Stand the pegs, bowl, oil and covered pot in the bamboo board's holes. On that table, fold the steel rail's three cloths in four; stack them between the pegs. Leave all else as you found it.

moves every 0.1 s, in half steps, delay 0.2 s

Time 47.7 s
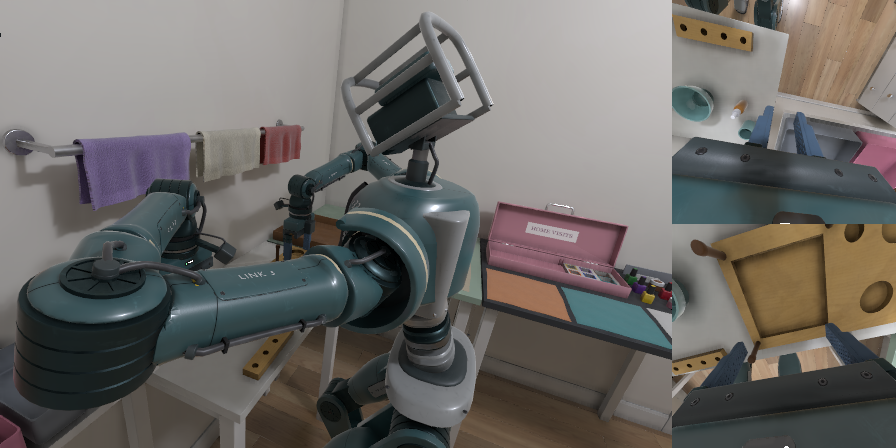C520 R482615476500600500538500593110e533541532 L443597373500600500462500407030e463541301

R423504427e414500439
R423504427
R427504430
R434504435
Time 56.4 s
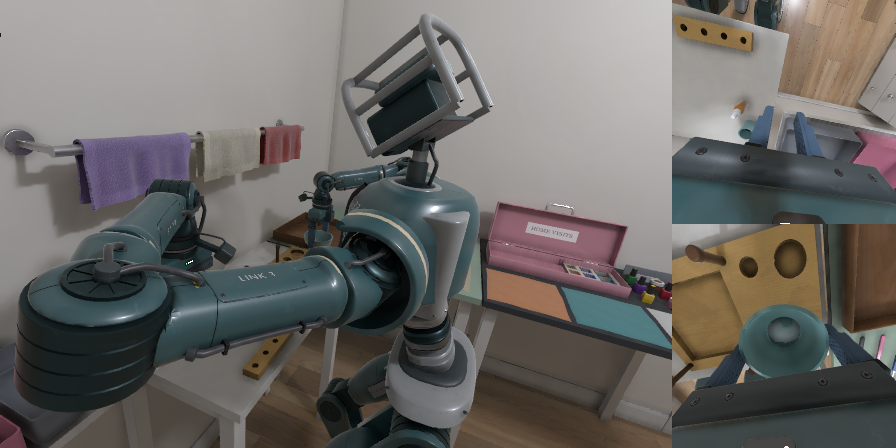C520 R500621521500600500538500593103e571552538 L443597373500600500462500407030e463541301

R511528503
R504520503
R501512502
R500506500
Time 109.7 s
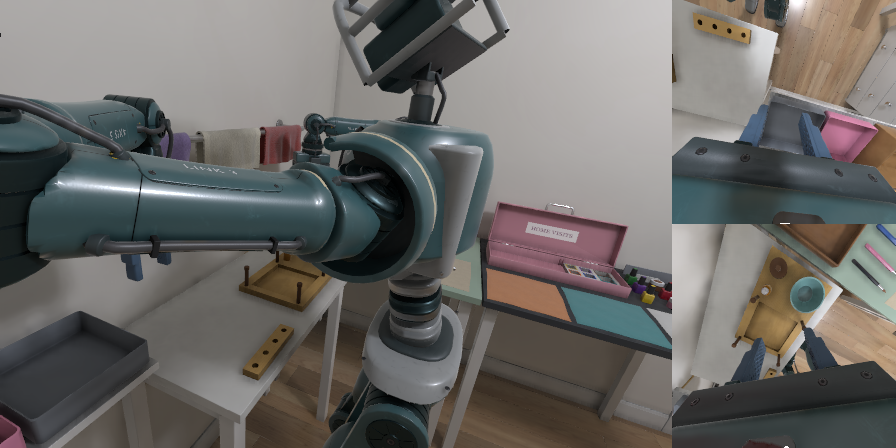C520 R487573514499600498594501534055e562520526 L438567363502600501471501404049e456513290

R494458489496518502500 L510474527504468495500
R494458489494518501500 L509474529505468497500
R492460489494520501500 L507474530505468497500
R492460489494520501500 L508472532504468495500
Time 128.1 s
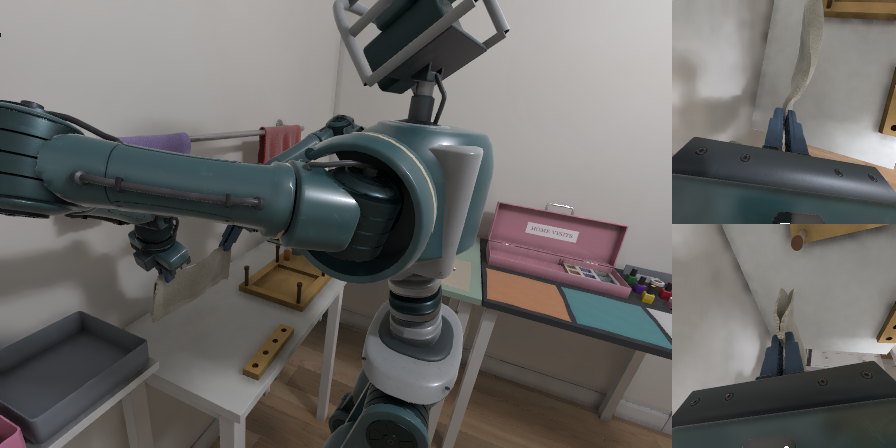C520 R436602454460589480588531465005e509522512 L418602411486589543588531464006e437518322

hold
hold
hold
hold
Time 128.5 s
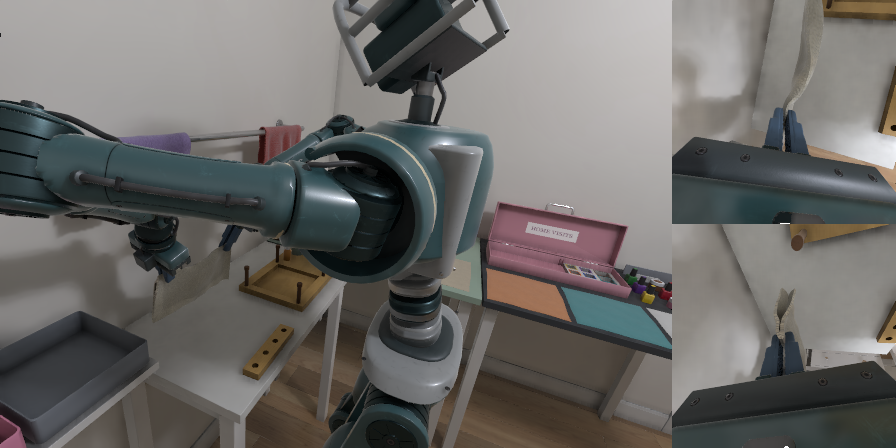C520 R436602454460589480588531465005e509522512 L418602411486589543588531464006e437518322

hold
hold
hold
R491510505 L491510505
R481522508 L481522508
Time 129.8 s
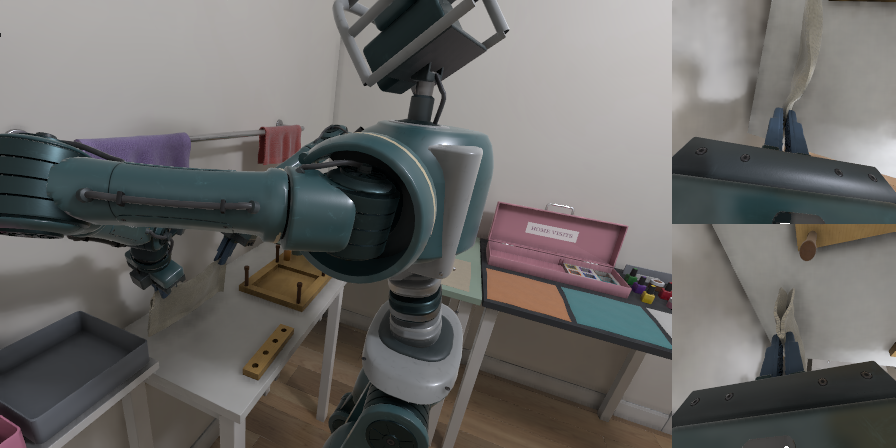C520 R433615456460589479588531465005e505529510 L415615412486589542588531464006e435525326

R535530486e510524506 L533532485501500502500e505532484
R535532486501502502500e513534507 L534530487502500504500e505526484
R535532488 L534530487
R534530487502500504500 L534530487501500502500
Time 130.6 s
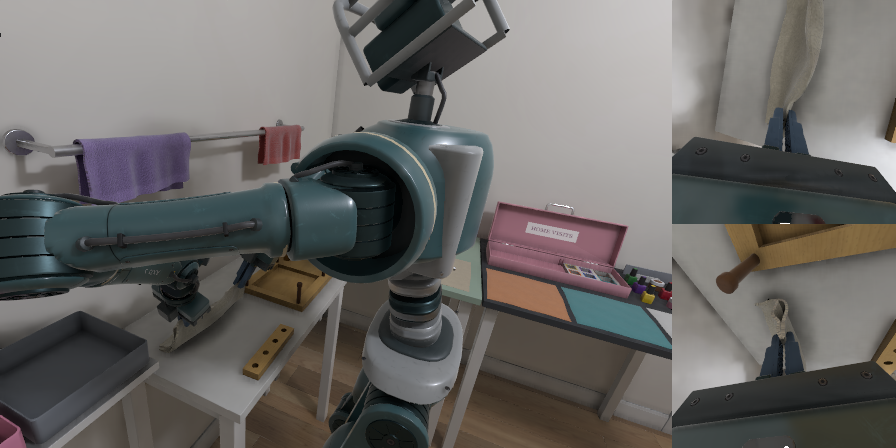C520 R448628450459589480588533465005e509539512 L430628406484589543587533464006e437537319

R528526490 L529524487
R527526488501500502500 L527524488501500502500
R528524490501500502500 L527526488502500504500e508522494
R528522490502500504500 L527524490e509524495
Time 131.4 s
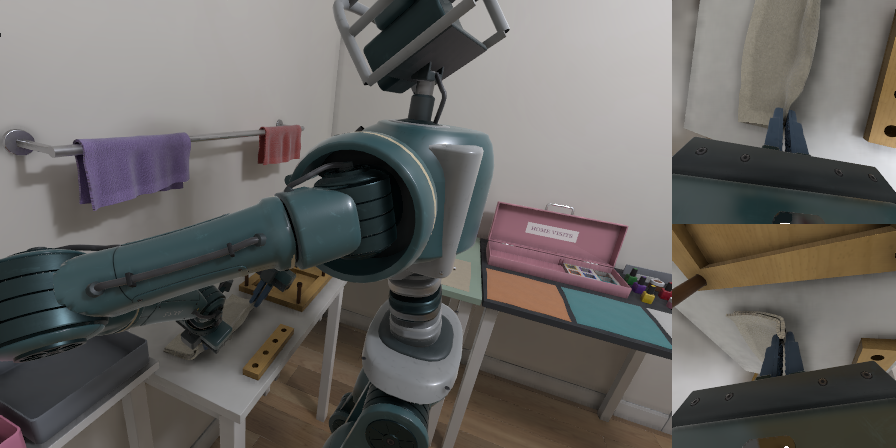C520 R460638445455587481586536465005e515552513 L442638401482588544586536464006e441549315

R507506496501500502500
L503502501
hold
L500500500
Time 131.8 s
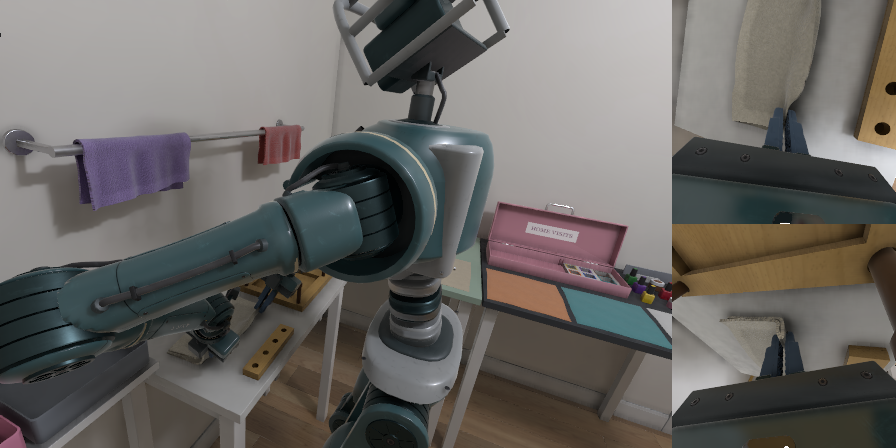C520 R463641443455587481586537465005e517555512 L445641400480587545586537465006e443552313

R500500500500500500525 L500500500500500500525
hold
hold
hold
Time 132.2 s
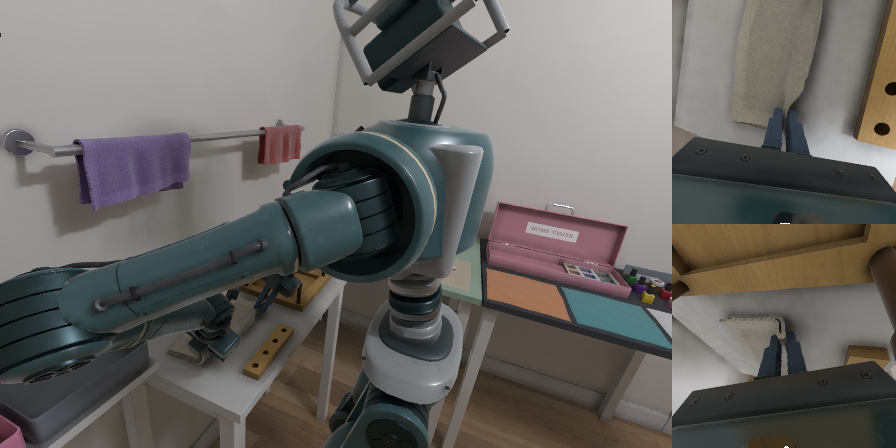C520 R463641443455587481586537465013e517555512 L445641400480587544586537465012e443552313

hold
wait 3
R502500499 L502500499
R508500498499500498500 L507500496
R517500493498500496500e498496501 L514500493498500496500
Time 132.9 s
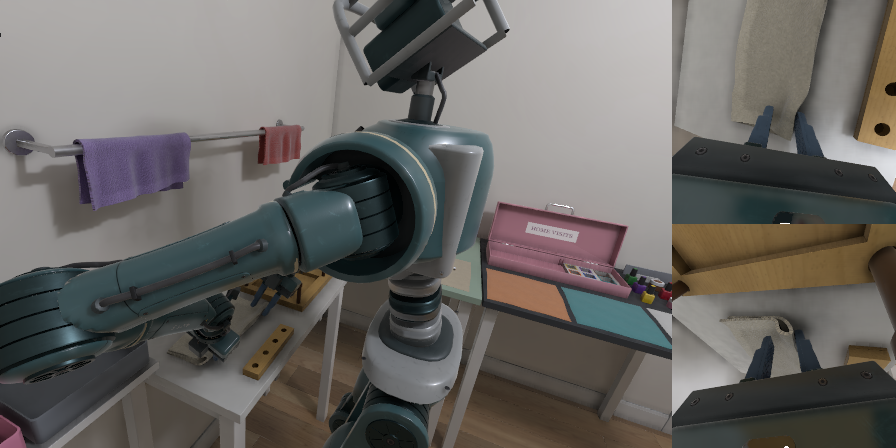C520 R463641443455587481586537465030e517555512 L445641400480587545586537465031e443552314

R525498491497500495500 L524498490499500494500
R528496490499500494500 L527496488498500492500
R527494490498500492500 L526494489498500492500
R520488491496500488500 L519488492495500491500
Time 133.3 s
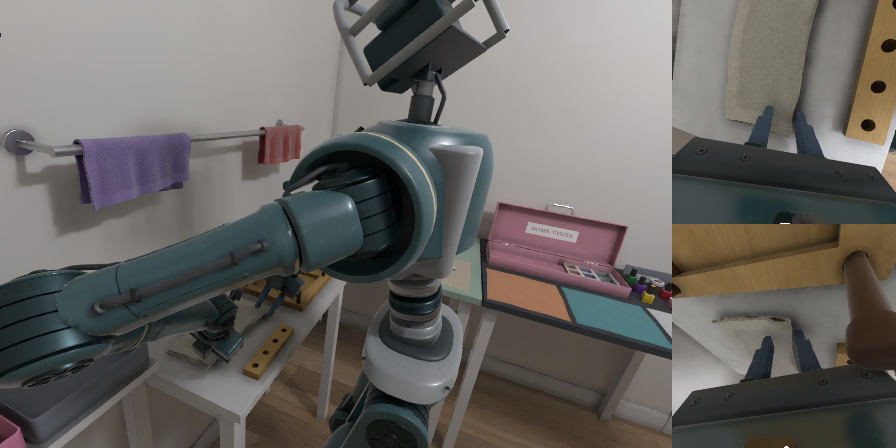C520 R467641442457588480587534465030e517555513 L449641398483588544587534465031e443552312

R513468495495500487500 L516470496493500488500e485462506
R512450496494500485500 L513450500494502485500
R510440497493498483500 L511438503493502483500
R508440498496496484500e486438507 L511442503492504484500
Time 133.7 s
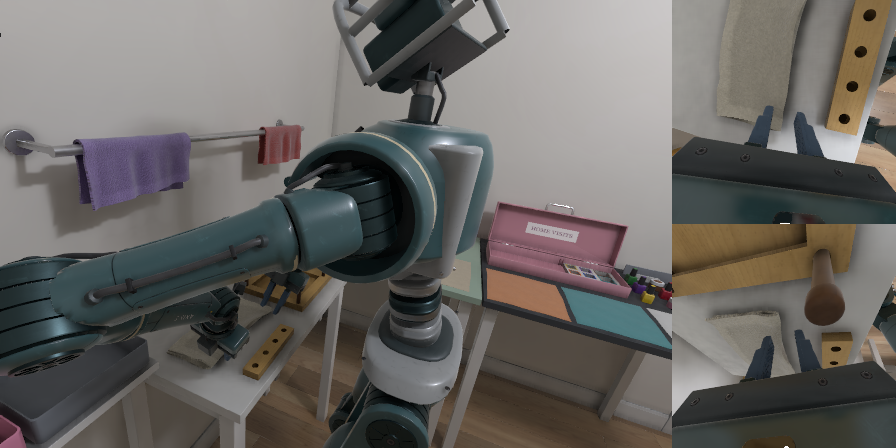C520 R471636440464591478589526464030e517552514 L453636397490591541589526464031e442548312

R505448502501486486500e480436501 L507450505489514492500
R505456504505476488500e479440495 L506460506487524498500
R503460510509472491500e481440494 L505464509487528500500
R504464516511472490500e486446496 L502466512487528500500
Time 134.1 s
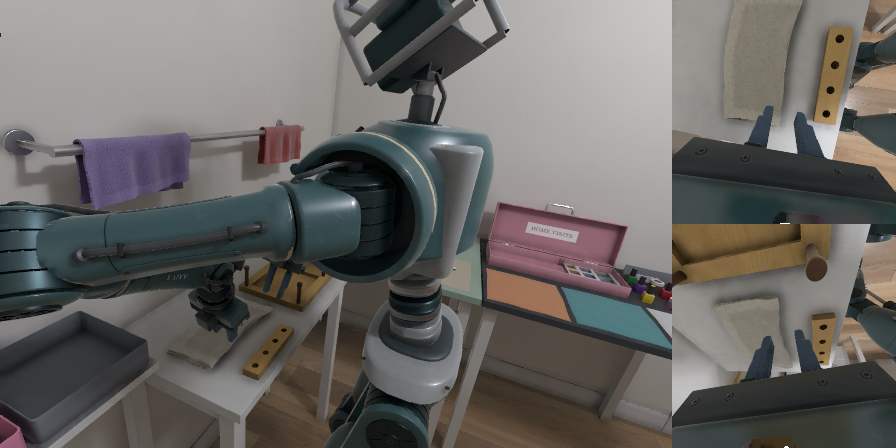C520 R472624440476594475594516470030e514539515 L455624397500594535588517456031e439537314

R502466521511472490500 L501470515486528499500
R501468524511470490500 L498472517486530499500
R501470527509470491500 L497474520487530500500
R499472532509472491500 L496478522487528500500
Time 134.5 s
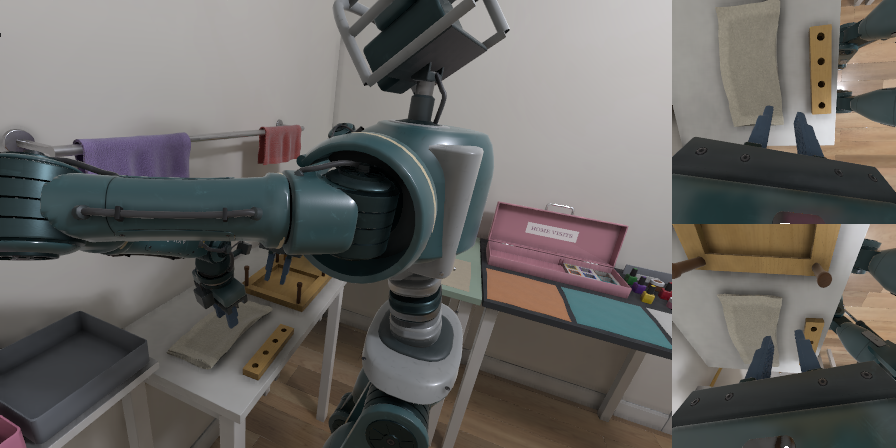C520 R473616444487597478599511491030e511528515 L455617400507597525577511438031e436528322

R498476535509472491500 L495482525487528500500
R496480536509472491500 L493486526487528500500
R496486531507476492500 L493490522489522501500
R497492524506482494500e499486498 L496496518494516501500
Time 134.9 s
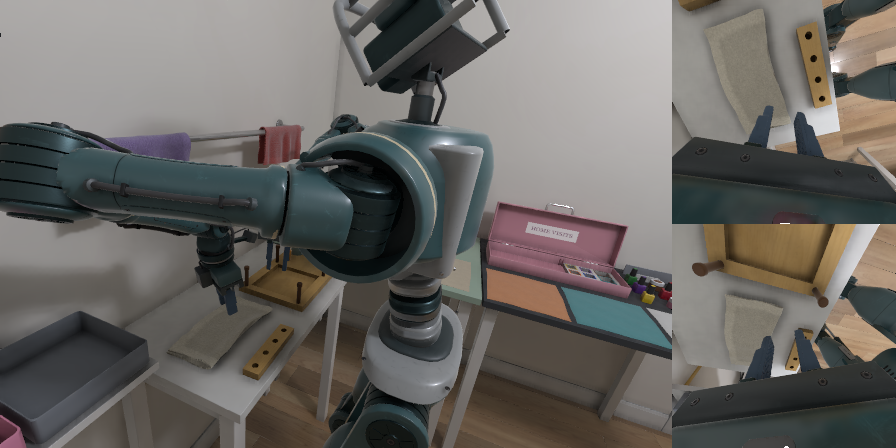C520 R473611451498598482599504512030e512522515 L454613405511598514563504422031e434523332

R499496514 L498498510496508500500
R500500504 L499500503
L500500500500500500500
hold
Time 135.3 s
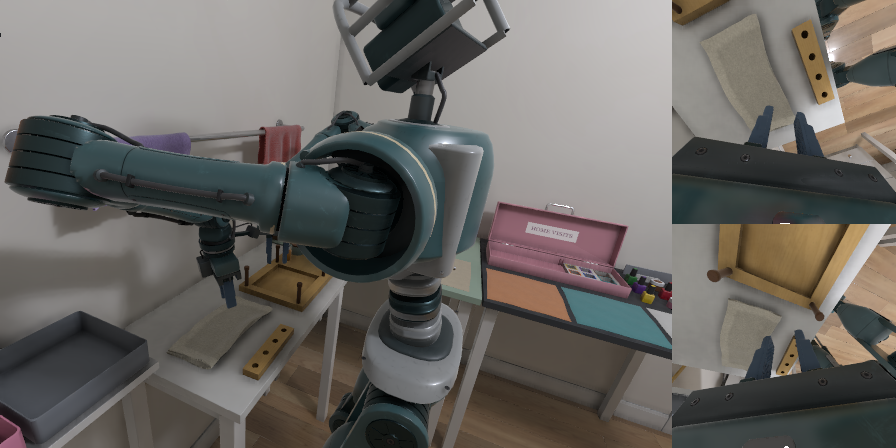C520 R472609455503599486597500522030e512519514 L453612408512599507555500416031e433522339

R500500500502500499515 L499500498500500500515
L495500498500494500500
R500500500500500500500 L489500497498486501500
L486500494498478501500
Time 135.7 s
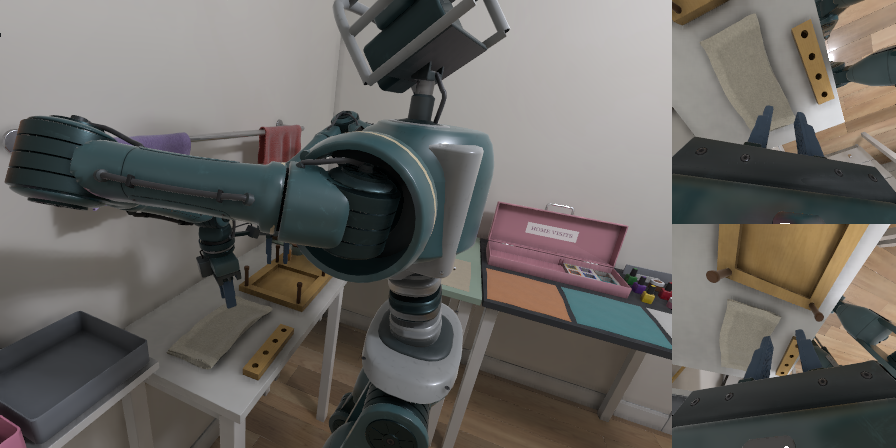C520 R472609455503599487597500522037e512519514 L453612408512599508555500416036e433522339

L482500491496472502500
L479502491496470502500e502492495
L477502492496468502500e501490493
L480500492497468499500e502494495
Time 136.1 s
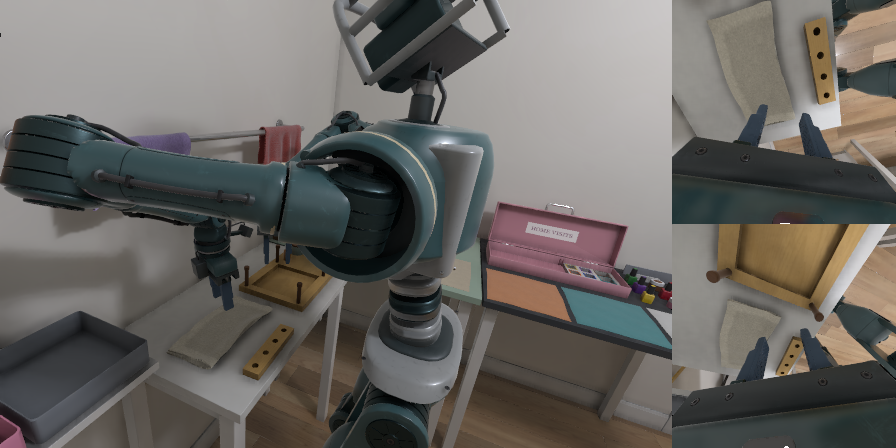C520 R472609455503599486597500522045e512519514 L450612407509599507568499427046e433521337

L480498492496468500500e501496493
L482500491496470502500e501500493
R499498498 L483500493496470502500e501494497
R500500496503494501500 L483502493496470502500e501494497
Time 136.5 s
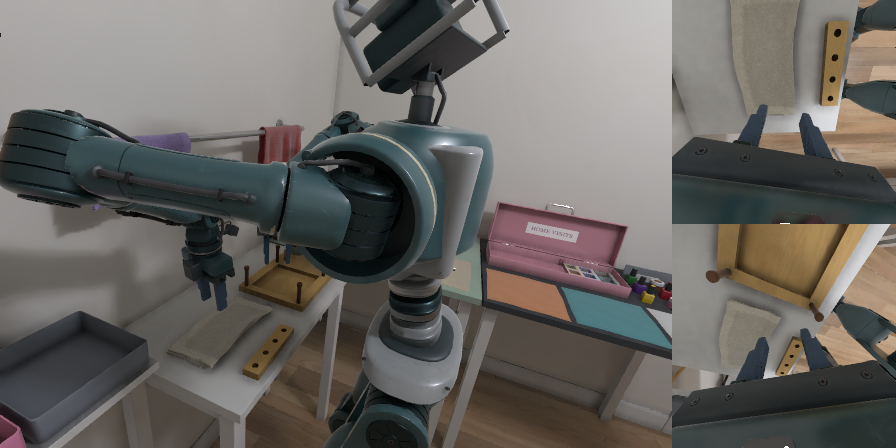C520 R472609455503599486597500522045e512519514 L445612405507600507583498445046e433520336

R501500493504488503500 L483500493496468502500
R502500487506482503500 L483500493496468502500
R504500482507478505500 L483500493497470499500
R501502477510476506500 L484500495497470499500
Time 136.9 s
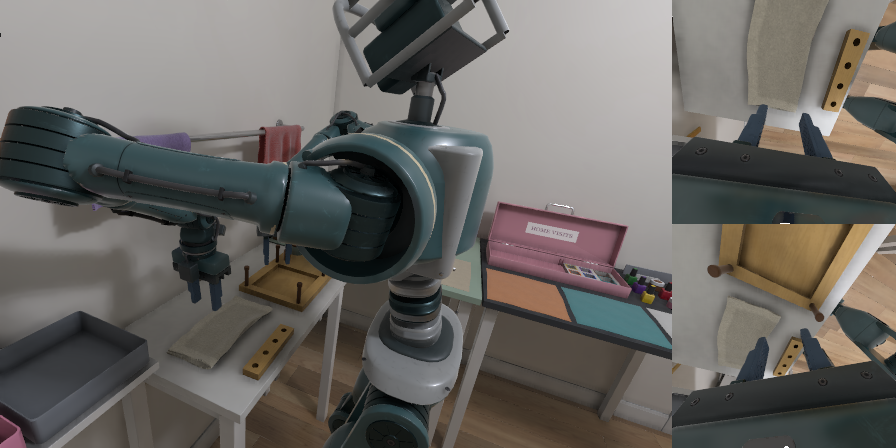C520 R472609454503599488596501528045e511519514 L442612403504600506594498465046e434519335

R499502473510476506500 L486500494496468502500
R496500471509476504500 L486500496496468502500
R495498469507474505500 L486500496496470502500
R494500467508474507500e463488465 L486500496496470502500
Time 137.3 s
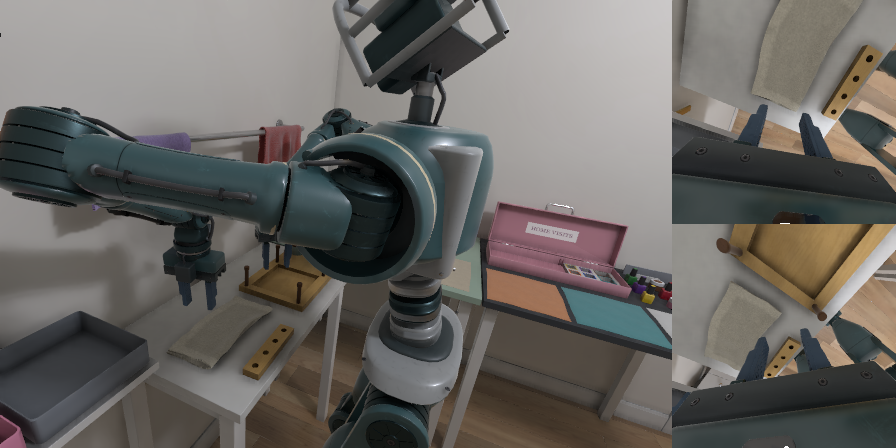C520 R472609449500600495590502544045e506518509 L438612402502600504599498487046e434519335

R493502465508476507500 L486500496496470502500
R492500463509476504500 L489500497496468500500
R489500463509476504500 L490500498497468499500
R487500462510476506500 L491500500499470498500
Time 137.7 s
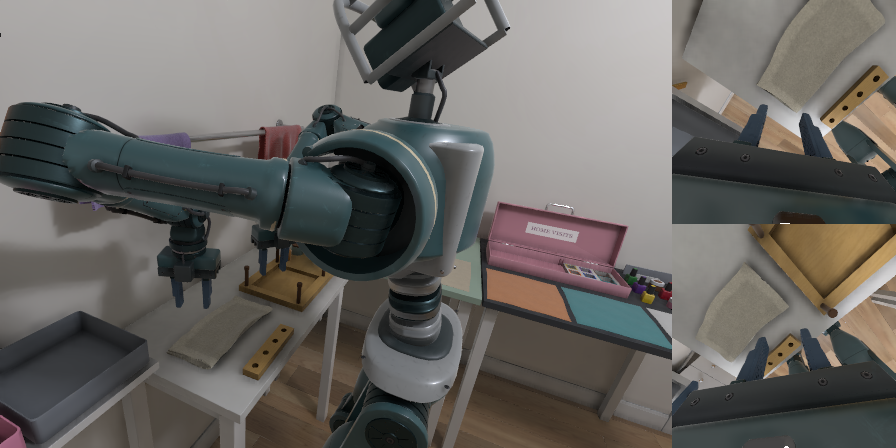C520 R471609442496600501580502560045e498516502 L436612401500600501600500509046e434519336

R487500462508474507500 L492500497498470496500
R485500458507474505500 L492500497498470496500
R482500457507476505500 L491502500500468496500
R481502456509480504500 L494504501499468494500
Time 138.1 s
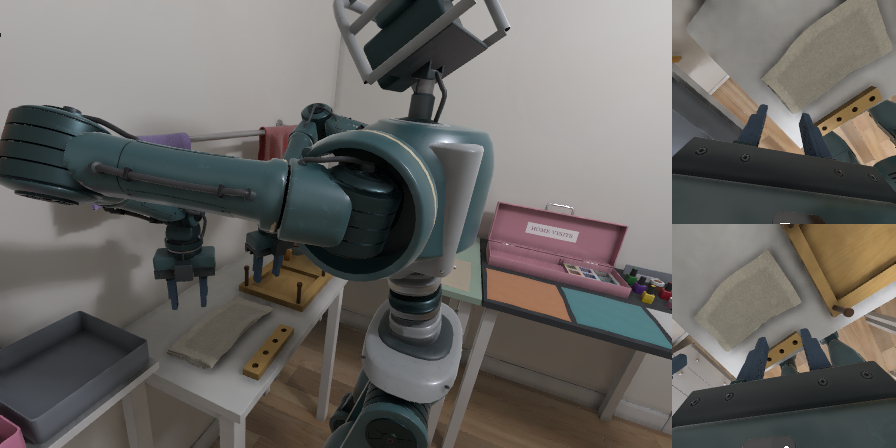C520 R468609434492599506567501574045e491515493 L434612401502600500595499532046e434519336

R481502456508484503500 L493504499499470494500
R478506450507486501500 L493502499500470496500
R476508447504486500500 L493504499500470496500
R475510441504486500500 L494504501500470496500e500502500
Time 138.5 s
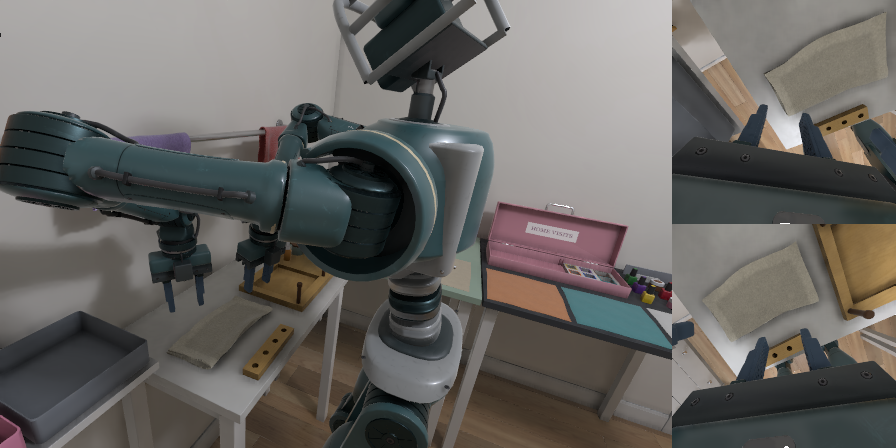C520 R464610424488599511557498582045e485516483 L432613401505600500585496553046e433521336

R474510439505488502500 L494504501499468494500
R473512435507488501500e480514427 L494504501500468496500
R471512432507486501500e483516425 L494506501502470495500
R469514428505486502500e487528428 L496506500502470495500
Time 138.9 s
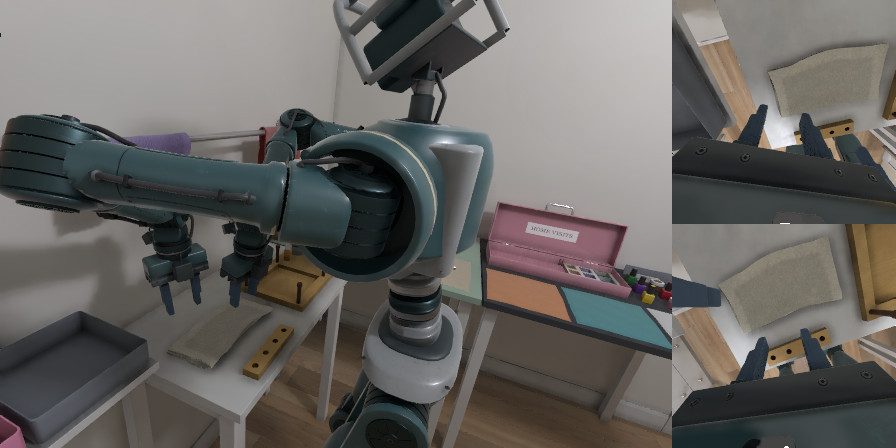C520 R459612412487598514548494587045e479519470 L431613401509600501570493571046e433521335

R467514429505486502500e491550439 L496506500499470494500
R472512442504490500500e495554453 L496506502499470494500e500502500
R480510458503492501500e499546469 L495506503500470496500
R491506478e500528482 L496504502500476496500
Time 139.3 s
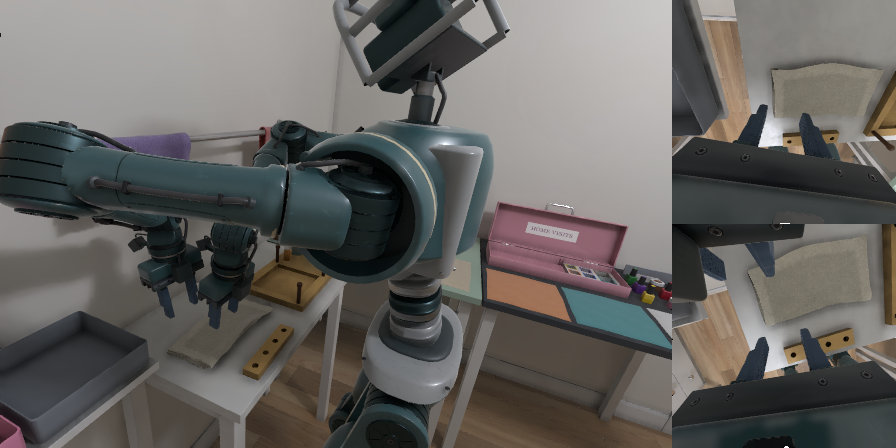C520 R452615397485597517540490591045e476526455 L430615401512599504553491585046e433523334

L498504501498482496500
R498500501 L500502500499490498500
hold
L500500500
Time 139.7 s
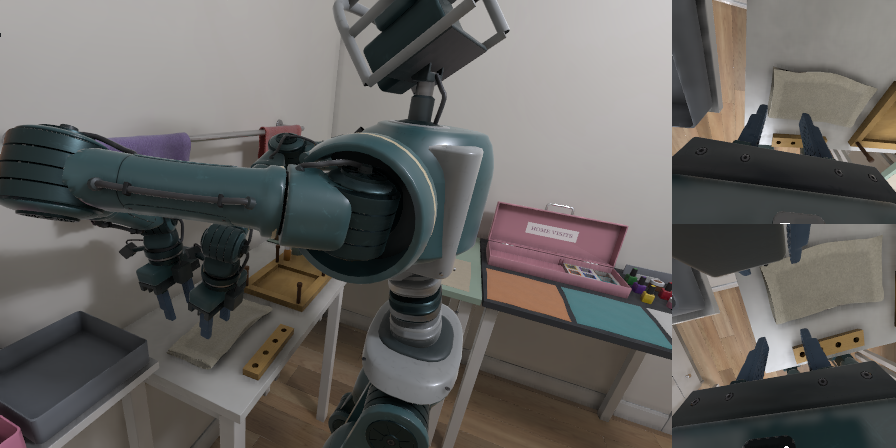C520 R451616393484597518537489592045e476533450 L429616401514599505538490592046e433524335

hold
R500502500 L500502500
R500510500e499510498 L500510500e500508500
R500526500e499526498 L500526500e500524500
R500542500e500542500 L500542500e500540500
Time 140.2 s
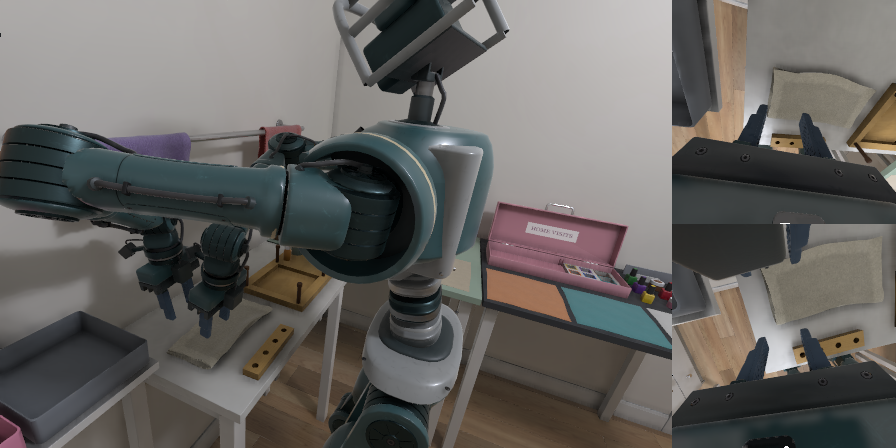C520 R450616393484597518537490592045e476532450 L429616402514599505537490592046e433523334

R500552500e501550497 L500552500e500550500
R500552500e501548497 L500552500e499548503
R500540500e499538498 L500540500e500538500
R500538500e500538500 L500540500e500538500
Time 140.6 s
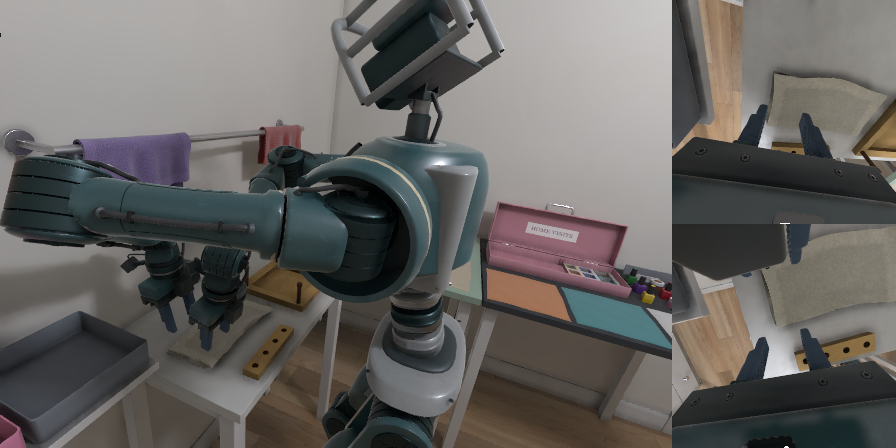C520 R450625393484597518537489592045e476540450 L429625401514599505538490592046e433531335

R500534500e500536500 L500534500e500536500
R500530500e500532500 L500528500e501530497
R500516500e499522503 L500516500e501520497
hold
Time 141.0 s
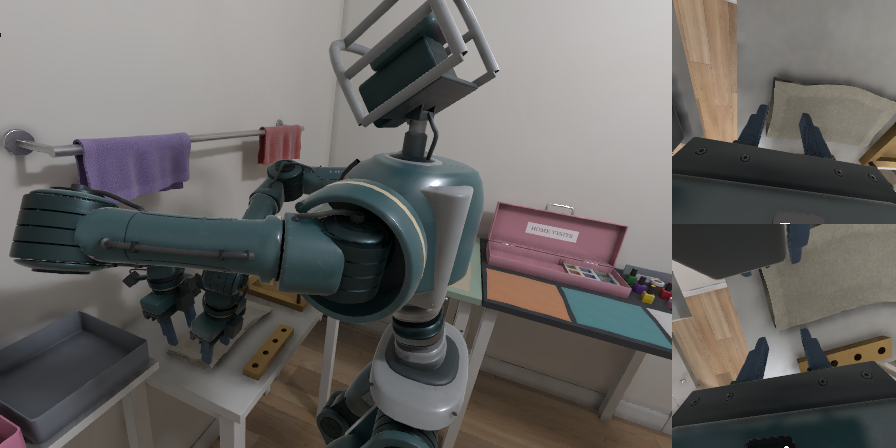C520 R450633393484597518537489592045e476548450 L429633402514599505538490592046e433539335

hold
hold
hold
R495508503 L496508500
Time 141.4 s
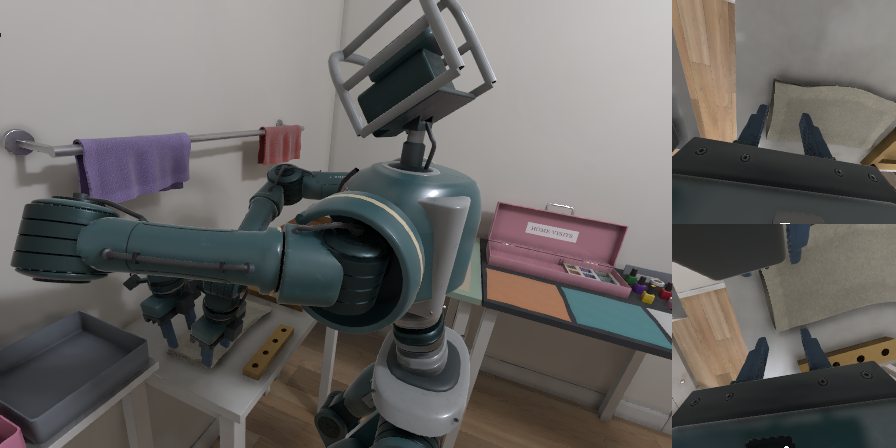C520 R450634393484597518537490592045e476551450 L429634401513599505538490592046e433542335

R489514506 L490514503
R484522508e502526504 L484522504
R482526509e504538512 L482526505
R486526507499500498500e504534507 L486528503
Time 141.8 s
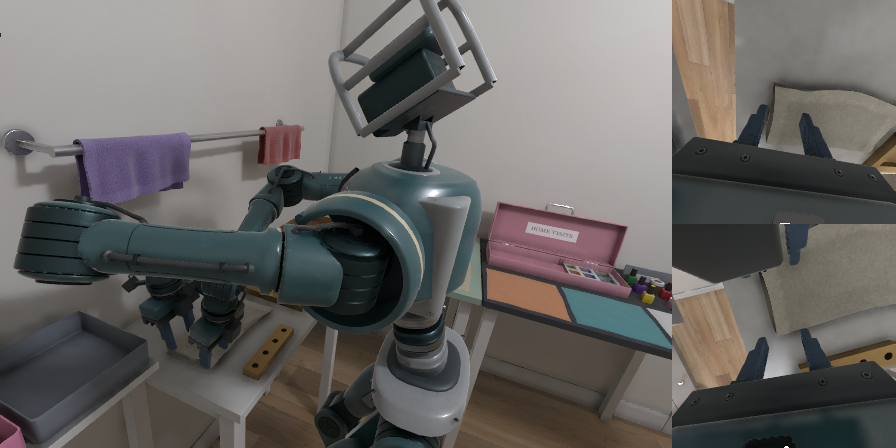C520 R449636394484597518537489592045e476552450 L428636402514599505538490592046e433543335

R489522506 L490524503
R493516504 L495518503
R498518501 L498516501
R500514500 L500514500
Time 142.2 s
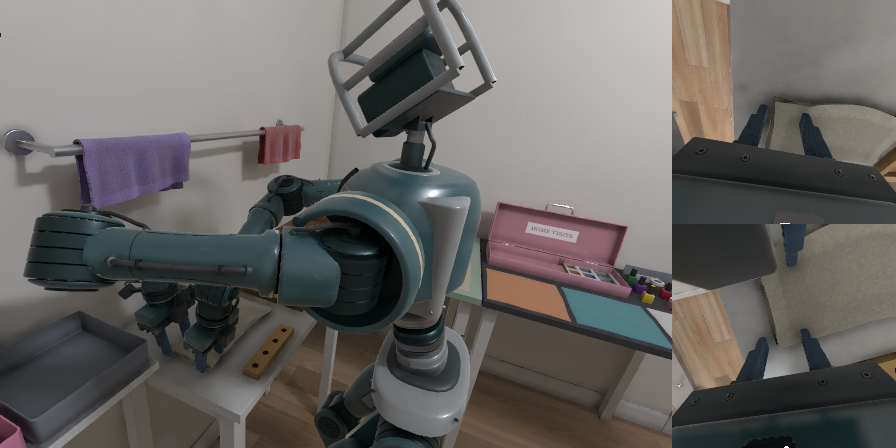C520 R446641395485597517537489592045e477558452 L425642402514599505538490592046e433547337

R500512500 L500512500
R500508500 L500508500
R500506500
hold
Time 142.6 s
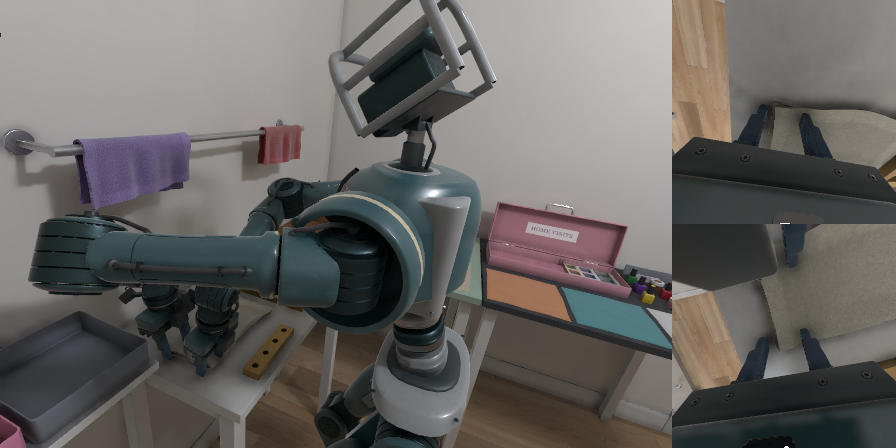C520 R446644395485597517537489592045e477560451 L425644403514599505538490592046e433548338

L500502500
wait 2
R501506502502500499495 L501504502500500500495
R502506504 L502504504
R504506507502500499495 L503504505
R505506509 L503504505500500500495
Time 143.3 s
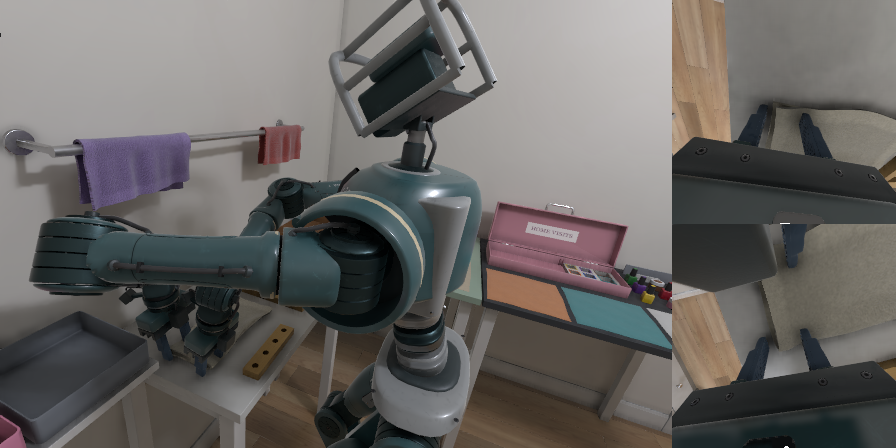C520 R446644395484597517537490592042e477560451 L425644403513599505538490592045e433549338

R503506510502500499495 L504504507
R504506512 L502504504500500500495
R503506510502500499495 L503504505
R503506510 L502506504499500498495
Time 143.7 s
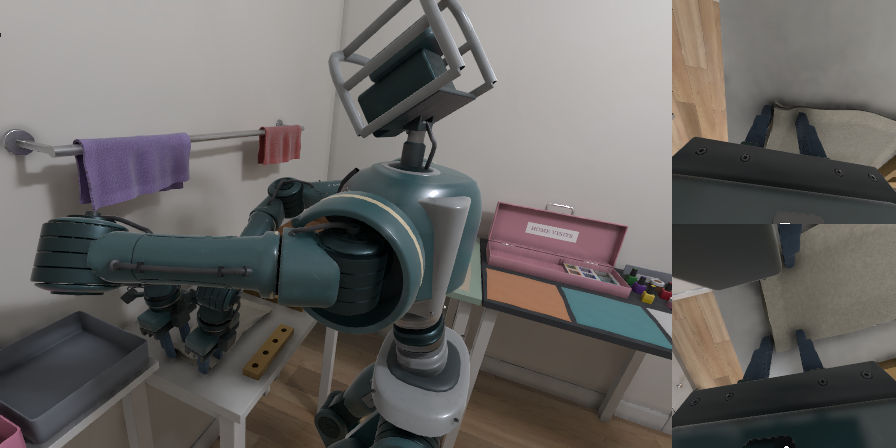C520 R446644396484597517537490592033e477560452 L426645404513599506538490592035e433549339

R503504510502500499495 L503504505
R503504510 L502506504498500501495
R502504508500500500495 L503506505
R502504508 L502506504500500500495
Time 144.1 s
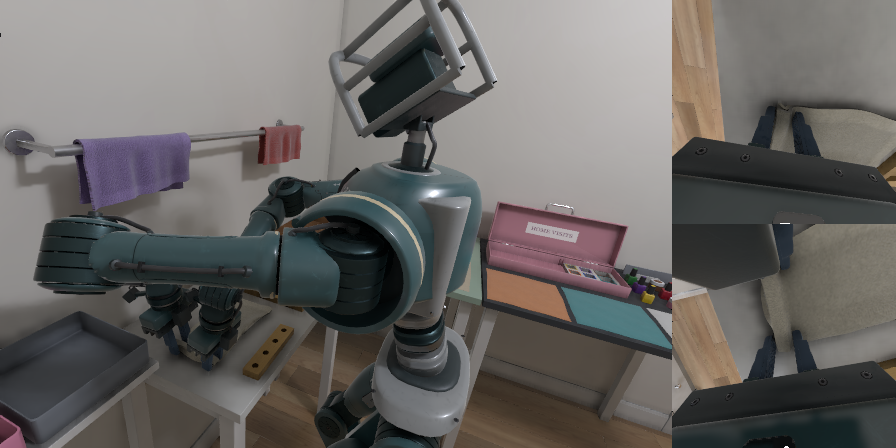C520 R447644397484597517537490592023e477559453 L426644405514599506538489592026e433549340

R501506506499500498495 L502506504499500498500
R501506506 L501506502497498499495
R502506504500500500495
L500508500500500500496
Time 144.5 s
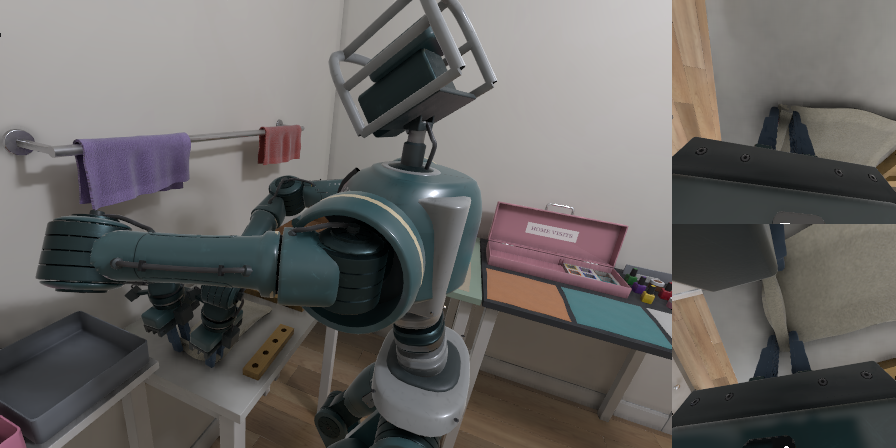C520 R447644398485597517537489592015e477559454 L426644406513599506538489592016e433549341

hold
L500506500500500500496
R499504503499500498496
R499500503499500498505 L500502500
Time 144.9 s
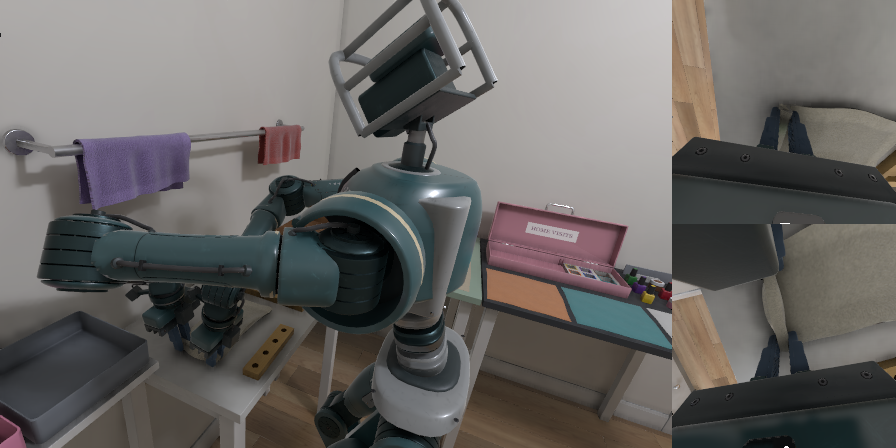C520 R447644399484597518537489592014e477559454 L427644406513599506537489592013e433549341

R500496504 L500496500
R502486508 L500488504497500499500
R503478510 L502478508
R504474512 L504472512
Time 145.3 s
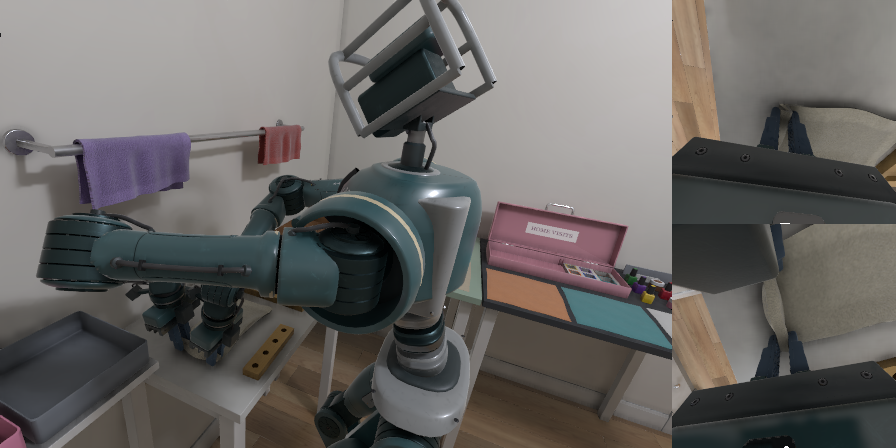C520 R447643399485597517537489592013e477559455 L427644406513599506537489592013e433549341

R506472515498500501500 L505472513498500501500
R508470519496500502500 L508470519496500500500
R509470522496500500500 L509468522496500500500
R511470526496500500500 L511470526496500502500
